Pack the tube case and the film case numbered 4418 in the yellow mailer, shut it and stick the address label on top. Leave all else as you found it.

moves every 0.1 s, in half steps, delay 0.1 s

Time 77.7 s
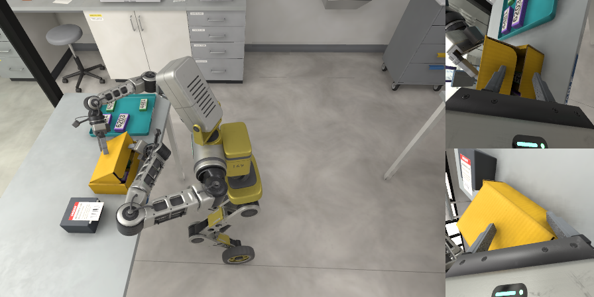C551 R365742439513577437448559562106e410710523 L401740440431555548561579497056e425704343

R504528499 L504524499
R504526499 L504524499
R504524501 L502518500
R506520501 L500512500
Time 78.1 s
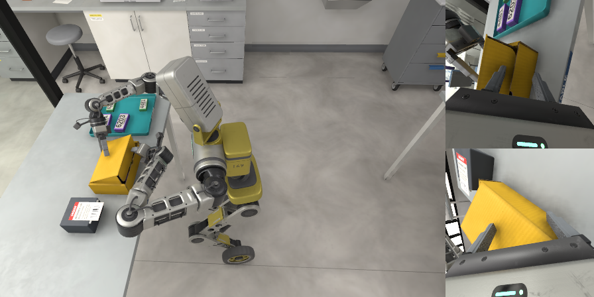C551 R365744439513576437449560562106e409712523 L403745440432555549561579497056e424708343

hold
hold
R504514501
hold
L500494500498498500500
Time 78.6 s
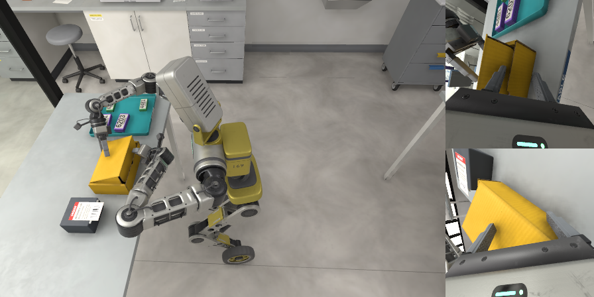C551 R365745439513576437449560562106e409712523 L403746440432555549562579497056e424708343

L509484498497496495500
L511460494495494493460e509454506
L508436489494492489460
L496422489492492486460
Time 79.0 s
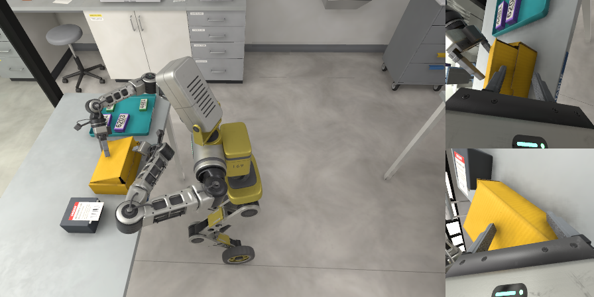C551 R365745439514576437449560562106e409712523 L405738439433560544566575497024e426700344

L471416492492492486476
L448434496491492484500
L431468497487490481500
L437506498487490481500
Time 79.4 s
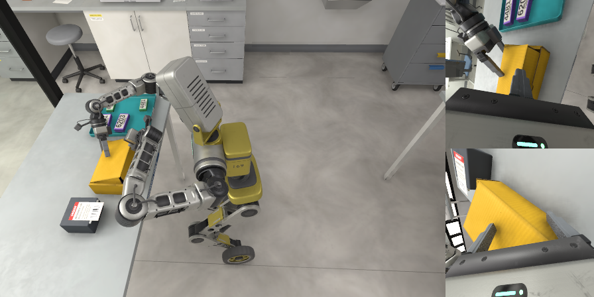C551 R366745439514576437449560562106e409712523 L395725437439571534575566497000e428692346

L459538500489492484500
L484556501494494487500
L502560500
L508556500499500496500e494516499
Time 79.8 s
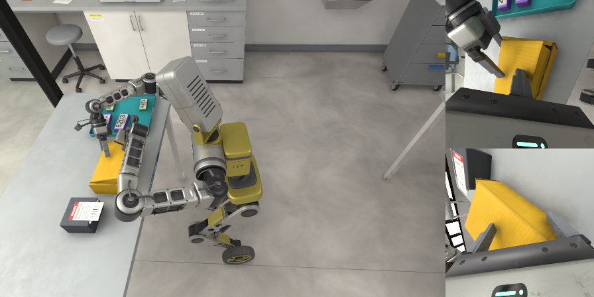C551 R366746439514577437449560562105e409712523 L390735437445579528581558497000e424696350

L506544499
L502530498500500500500
L500522500
R500500500 L500512500
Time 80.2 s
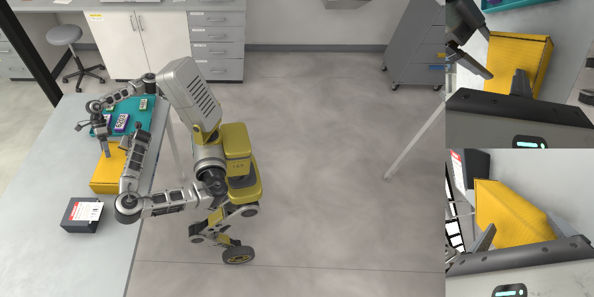C551 R366747439514577438449559562105e409712523 L391742437446579528582557497000e424698350

L500506500
hold
hold
R498492502 L502488500
R495480503 L505470495500500500534
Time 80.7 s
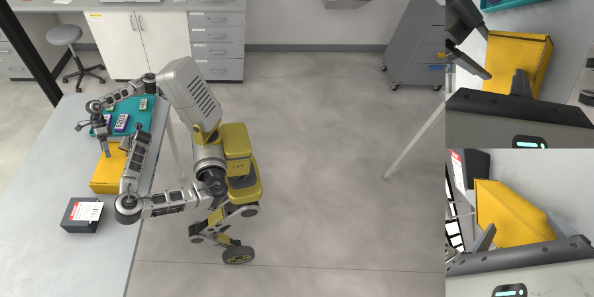C551 R366746439514577438449560562105e409712523 L391741437446579528582557497000e424698350

R493462507e503476496 L508448469501502506500
R492448511 L506442438504502513500
R491438513502500500500 L500460404507504518500
R491440517506502503500 L494486383506506522500
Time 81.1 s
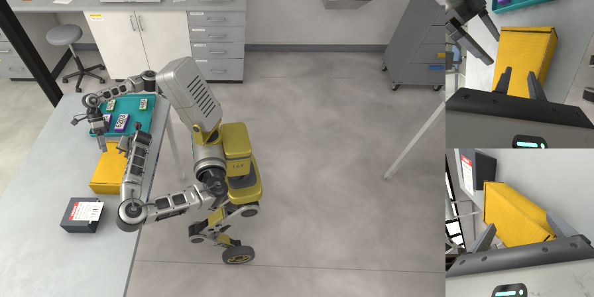C551 R364736441514577438449559563105e410707522 L392731425440574531577564497034e432697336

R498454520515502509500 L492498374506506524500
R507472526522504512460 L492500374506506524500e618556385
R512490531529506516460 L492498372508506524500e638558401
R516500534535506519460 L492498372508506524500e650558419
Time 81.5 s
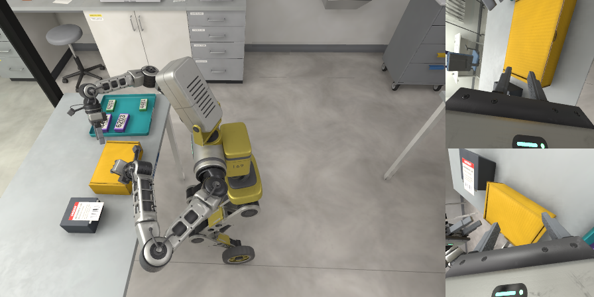C551 R365729447505587450447544572065e412700522 L391731398430560538564577497034e457710311

R520506532537506521460 L492498372505506525500
R520508532535506521460 L492504376505506525500
R519506530533506519460 L485526397506504530500
R517506528531506518500 L480550427504502533500
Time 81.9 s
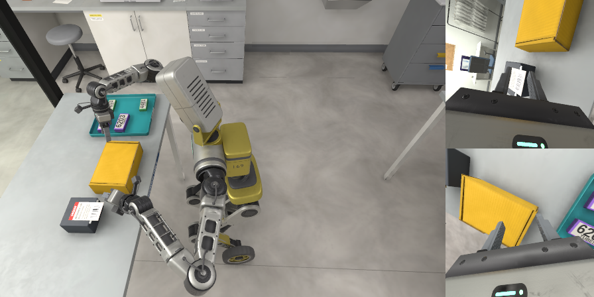C551 R369730453489596475446515583048e416693524 L388733372421543544547588499034e487720302

R512504521526504513460 L483552462501500527500
R509502516517502509475 L488538489501500516500
R505502507507502503500 L494520501500502508500
hold
